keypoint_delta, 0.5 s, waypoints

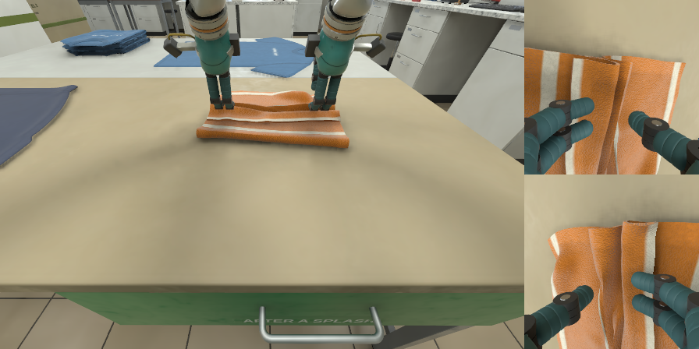R 122 179 457, 0 88 47, 1 47 -88, 34, tips 0 -25 144, 12 26 146, -12 26 146. L -81 178 459, 0 88 47, -1 -47 88, 31, tips 0 24 144, 12 -24 145, -12 -24 145. Base. Head 0 43. Camera 438, 0 68 73, 100 0 0

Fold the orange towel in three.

R523517476500477526499495524t500496501i500502501m500502501 L483517475501475527502496517t500506501i500496501m500496501 B500500500
